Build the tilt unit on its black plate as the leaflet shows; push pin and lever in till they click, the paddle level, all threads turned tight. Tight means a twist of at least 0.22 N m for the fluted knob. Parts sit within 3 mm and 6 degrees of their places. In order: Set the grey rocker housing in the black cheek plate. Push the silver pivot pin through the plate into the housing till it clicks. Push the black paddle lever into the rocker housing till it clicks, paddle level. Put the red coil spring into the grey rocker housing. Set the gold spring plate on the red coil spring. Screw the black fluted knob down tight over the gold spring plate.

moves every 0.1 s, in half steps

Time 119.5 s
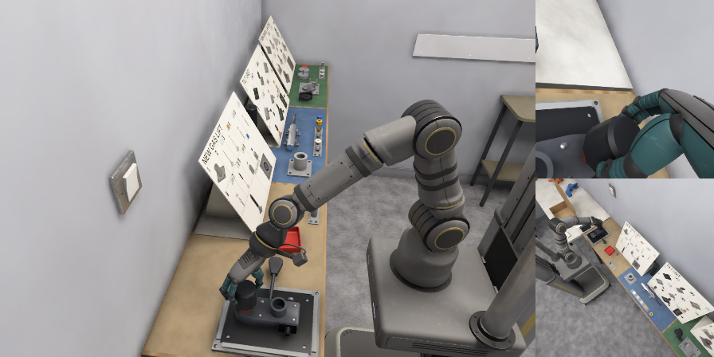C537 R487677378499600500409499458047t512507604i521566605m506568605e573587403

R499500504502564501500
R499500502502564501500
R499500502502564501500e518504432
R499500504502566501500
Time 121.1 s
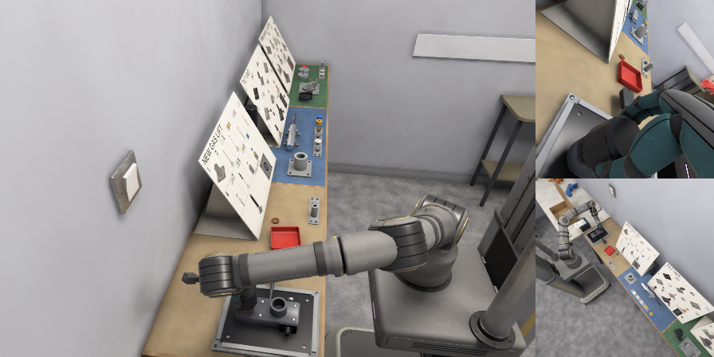C537 R487677379501600501550498587047t512507604i521565605m506567605e555620363

hold
R501498502498514499500
Rt503522497
hold
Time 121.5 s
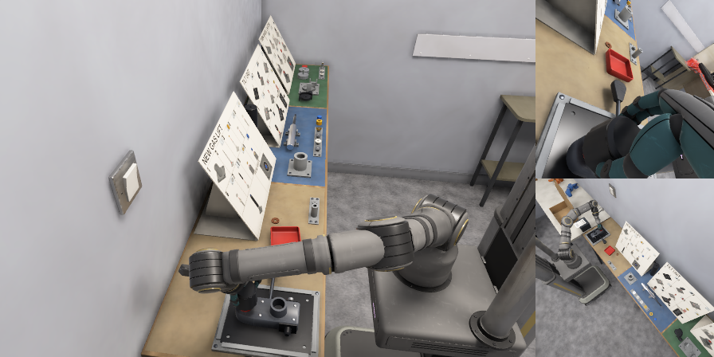C537 R487677379501600501559499581047t512507604i521566605m506567605e551622365

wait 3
R499498504
hold
hold
Rt503521498i498490499
R501498504500498500500t501510500i499495500m500495499
Rt500499500i501500500m500500501
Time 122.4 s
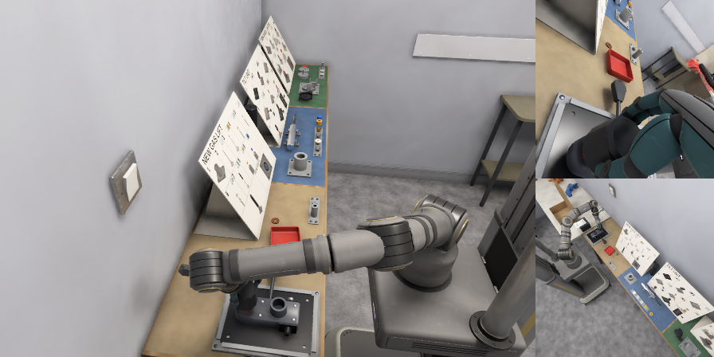C537 R487677379502600501558499581048t512505605i521565605m506567605e551622365

R499498502500496500500i500501500m500501500
R499500502500492500500t500499500i500502500m500502500
R499500502500468500500t500499500i500503500m500503500
R499500502500440500500t500498500i500504500m500504500
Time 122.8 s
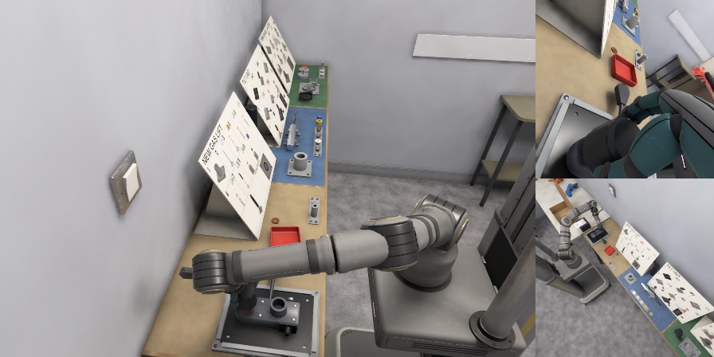C537 R487677379501600501549499587053t512503604i521568605m506569606e552621364

R498498501500406500500t500496500i500508500m500507500
R498498501500382500500
R498498501500368500500t500499500i499505500
R500498500500362500500t500502500
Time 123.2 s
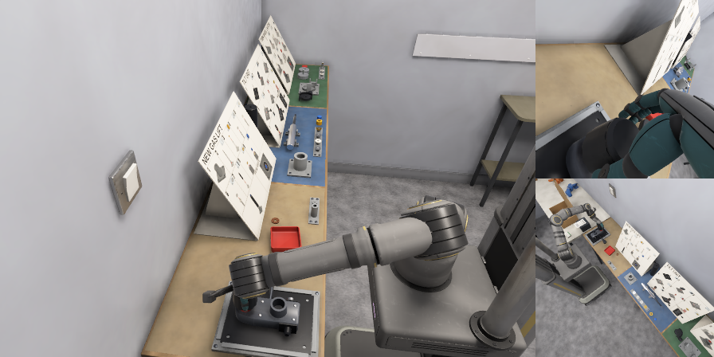C537 R487677379501600501480499598063t512500604i520575605m506575605e567610361

R498498499499362502500t500503500
R499498498499362502500
R501500498499362502500
R501502498500366500500
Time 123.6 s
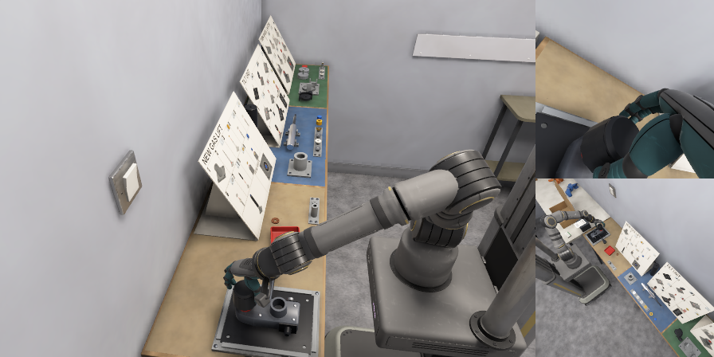C537 R487677379500600501419499558061t512502604i520576605m506575605e579594372

R501500498500386500500
R498498499499410502500
R498496499498428501500e487480582
R498496501498434501500
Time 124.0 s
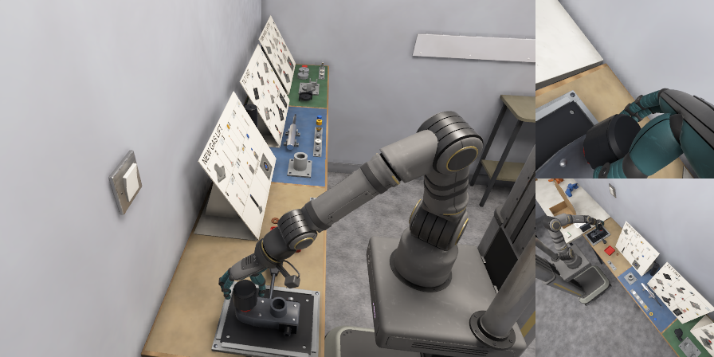C537 R487677378499600501400499495061t512502604i520576605m506575605e578587391

R499496502500434500500
R499496502500434500500e480500561
R500496500500434500500
R499498498498432499500
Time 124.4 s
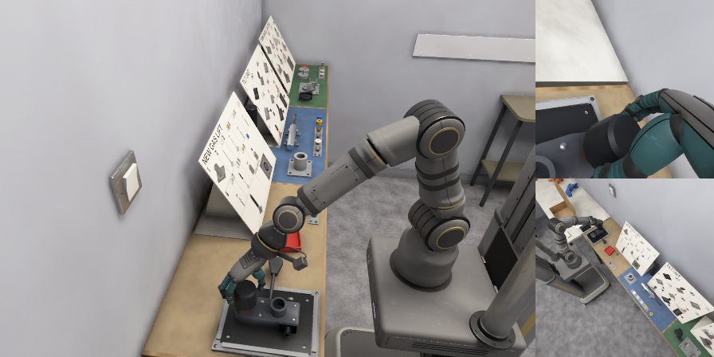C537 R487677378499600501410500456061t512502604i520576605m506575605e574586402

R498498499498414499500
R498498499498392499500
R500498500498372501500
R502498501498364501500
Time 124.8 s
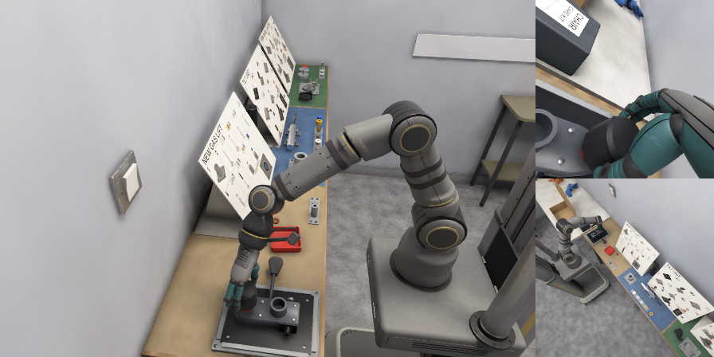C537 R487676377499600500456499410061t512502604i520576605m506575605e566590409

R503500503498362499500
R503500505500362500500
R502502507500362500500
R503502505501362498500
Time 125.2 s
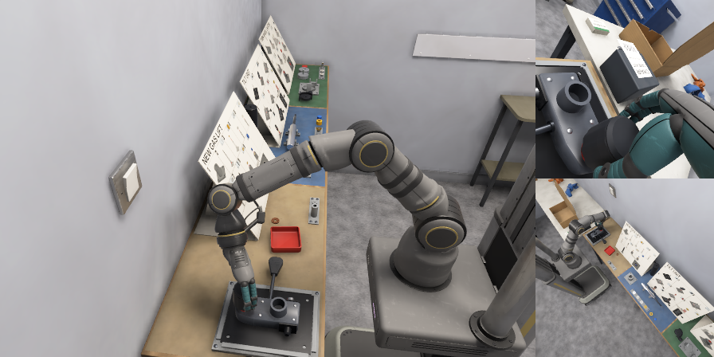C537 R487676378499600498540499408061t512502604i520576605m506575605e550602412

R503500505501376498500
R503500503501396498500
R503498503500432500500
R502498501500466500500
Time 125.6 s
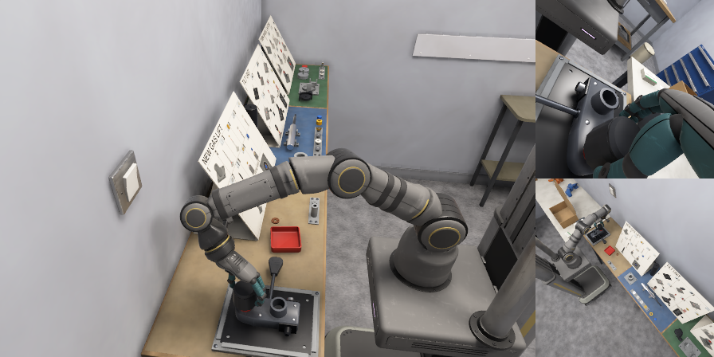C537 R488677378501600498584498446061t512502604i520576605m506575605e539615407

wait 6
R500500500
hold
hold
hold
Rt500504500i500497500m500496500
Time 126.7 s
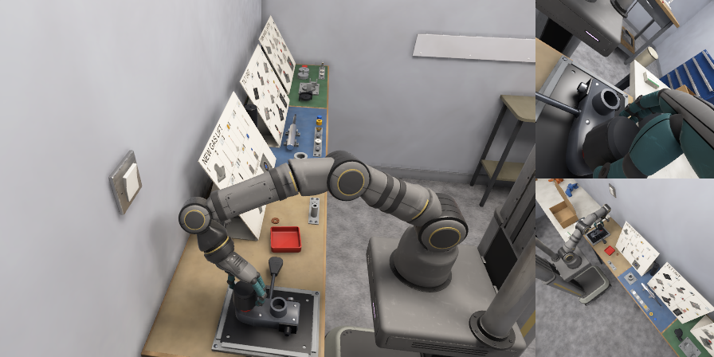C537 R488677378501600498585498447061t512502604i520576605m506575605e539616406

R499500502500502500500t500505500i500496500m500495500
Rt500505500i500496500m500495500
R501498502500504500500t500501500i500495500m500495500
R502498501500504500500i500495500m500495500
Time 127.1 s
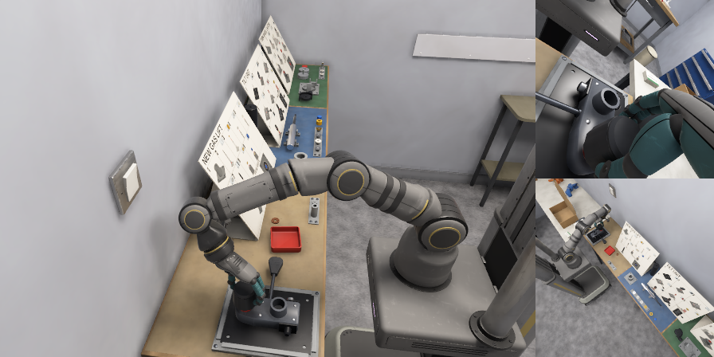C537 R488677378501600498584498446052t512506604i520571605m506570605e539616407

R502498501500508500500i500495500m500495500
R500500500500530500500i500495500m500500499
R500500500500560500500i500495500m500501500
R498498499500594500500t501506500i500499500m500497499
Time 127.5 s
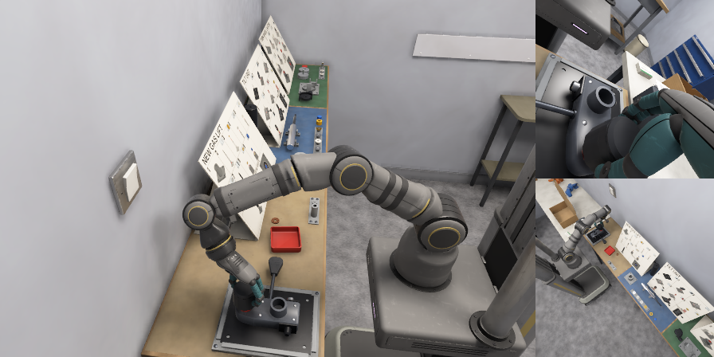C537 R488677378501600498574499433051t512505604i520567606m506569605e541613409

R498498499500618500500t501514500i499495500m499492499e568418524
R498498499500632500500t502522498i499491499m499489498
R498498501500638500500t502522497i499490498
R496498501500638500500t501523497i499489498m500489498
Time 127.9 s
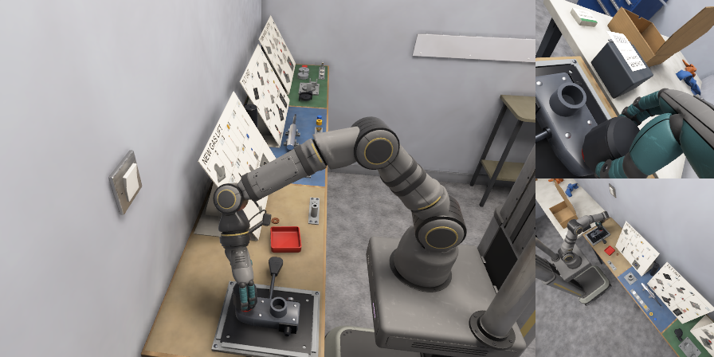C537 R488677377500600499507499400047t513507605i520566606m505567605e554598412

R498500501500638500500
R497500503500636500500
R497500503499632502500m500489497
R498500506501610502500
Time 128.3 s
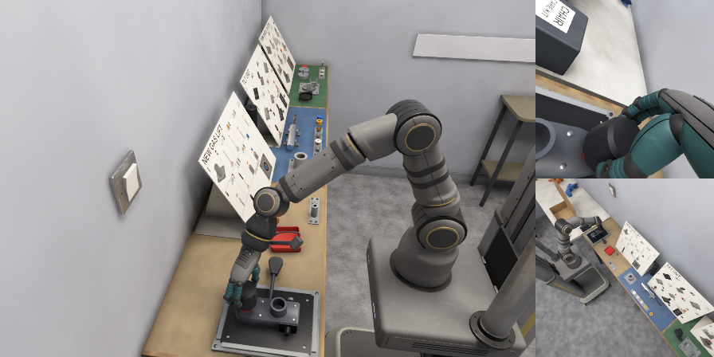C537 R487677377499600499437499422047t512507604i521566605m505567605e569588407

R499500504502586501500
R499500504500568500500
R499500504500562500500
R499500504500562500500
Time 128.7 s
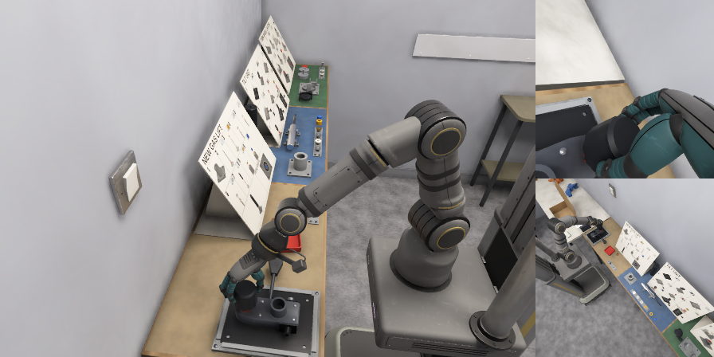C537 R487677378499600500406499466047t512508604i521567605m506568605e575586400

R499500504502564501500e516504436
R499500504502564501500
R499500504504564499500
R498500506504576499500
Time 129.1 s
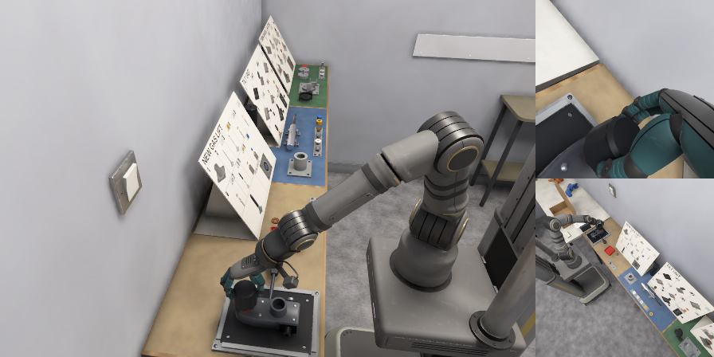C537 R487677378499600499400499510047t512508604i521567605m506568605e578587389

R498500506504600499500
R498498506504622499500
R498498506504634499500
R500498506504636499500
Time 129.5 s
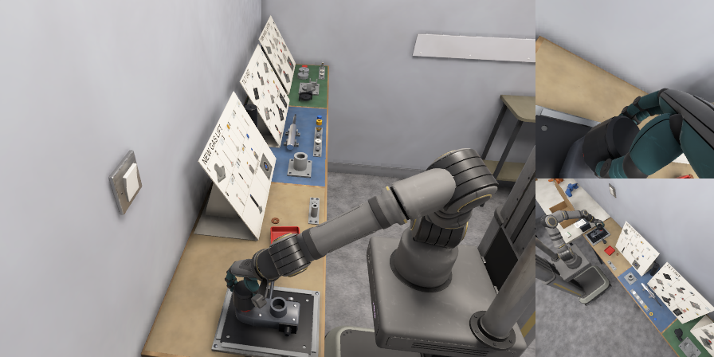C537 R487677378500600500429500571047t513507605i521566605m506567605e577596371

R501498504502638501500
R503498505502638501500
R503500505502638499500
R503500503501628496500
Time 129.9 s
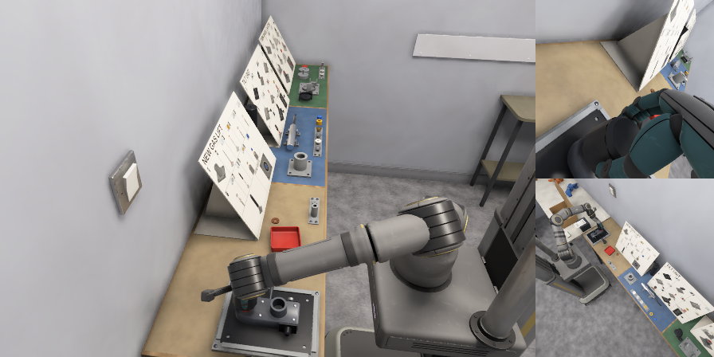C537 R487677379500600501507499600047t512507605i521566605m506567605e564611362

R503500503501610496500
R503498503501580498500
R501498502501544498500
hold
